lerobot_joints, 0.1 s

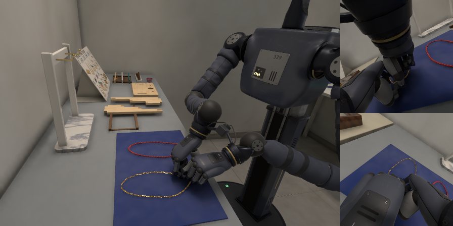R joints 40 0 -60 89 12 -91 75, 504 103 812, -14 22 -97, 97 -15 -17, 0, tips 17 37 105, 19 54 108, 7 45 62, -10 43 56, -22 42 51. L joints 4 28 -30 118 -1 -52 43, 510 118 813, 34 -21 -91, -93 8 -37, 0, tips 18 -37 106, 19 -54 108, 7 -45 63, -10 -44 55, -22 -42 50. Torso joints 679. Base. Camera 803 482 1249, -44 -79 -42, -89 46 8
{"right_j1.pos": 40.0, "right_j2.pos": -0.3, "right_j3.pos": -59.6, "right_j4.pos": 88.9, "right_j5.pos": 12.1, "right_j6.pos": -90.6, "right_j7.pos": 74.6, "right_grip.pos": 0, "right_thumb_x.pos": 16.5, "right_thumb_y.pos": 37.4, "right_thumb_z.pos": 105.5, "right_index_x.pos": 19.0, "right_index_y.pos": 54.1, "right_index_z.pos": 108.4, "right_middle_x.pos": 6.7, "right_middle_y.pos": 45.5, "right_middle_z.pos": 62.3, "right_ring_x.pos": -10.2, "right_ring_y.pos": 42.8, "right_ring_z.pos": 56.5, "right_little_x.pos": -21.6, "right_little_y.pos": 41.9, "right_little_z.pos": 51.1, "left_j1.pos": 4.2, "left_j2.pos": 27.6, "left_j3.pos": -30.4, "left_j4.pos": 118.4, "left_j5.pos": -0.8, "left_j6.pos": -52.3, "left_j7.pos": 42.6, "left_grip.pos": 0, "left_thumb_x.pos": 18.2, "left_thumb_y.pos": -37.2, "left_thumb_z.pos": 106.5, "left_index_x.pos": 18.7, "left_index_y.pos": -54.3, "left_index_z.pos": 108.5, "left_middle_x.pos": 6.9, "left_middle_y.pos": -44.7, "left_middle_z.pos": 62.8, "left_ring_x.pos": -10.3, "left_ring_y.pos": -43.6, "left_ring_z.pos": 55.3, "left_little_x.pos": -22.5, "left_little_y.pos": -42.5, "left_little_z.pos": 50.3, "t1.pos": 679.1, "forward.pos": 0.0, "left.pos": 0.0, "turn_left.pos": 0.0}

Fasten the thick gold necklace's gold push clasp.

{"right_j1.pos": 39.9, "right_j2.pos": 0.0, "right_j3.pos": -59.6, "right_j4.pos": 89.1, "right_j5.pos": 12.1, "right_j6.pos": -90.7, "right_j7.pos": 74.6, "right_grip.pos": 0, "right_thumb_x.pos": 21.5, "right_thumb_y.pos": 57.4, "right_thumb_z.pos": 92.5, "right_index_x.pos": 24.0, "right_index_y.pos": 33.1, "right_index_z.pos": 91.4, "right_middle_x.pos": 6.7, "right_middle_y.pos": 45.0, "right_middle_z.pos": 62.7, "right_ring_x.pos": -10.2, "right_ring_y.pos": 43.8, "right_ring_z.pos": 55.5, "right_little_x.pos": -21.1, "right_little_y.pos": 41.8, "right_little_z.pos": 51.0, "left_j1.pos": 3.9, "left_j2.pos": 27.9, "left_j3.pos": -30.2, "left_j4.pos": 118.4, "left_j5.pos": -0.7, "left_j6.pos": -52.0, "left_j7.pos": 42.7, "left_grip.pos": 0, "left_thumb_x.pos": 22.2, "left_thumb_y.pos": -58.2, "left_thumb_z.pos": 93.5, "left_index_x.pos": 23.7, "left_index_y.pos": -33.3, "left_index_z.pos": 90.4, "left_middle_x.pos": 6.9, "left_middle_y.pos": -45.2, "left_middle_z.pos": 62.3, "left_ring_x.pos": -10.4, "left_ring_y.pos": -43.7, "left_ring_z.pos": 55.4, "left_little_x.pos": -21.3, "left_little_y.pos": -42.3, "left_little_z.pos": 50.5, "t1.pos": 679.1, "forward.pos": 0.1, "left.pos": 0.0, "turn_left.pos": 0.0}
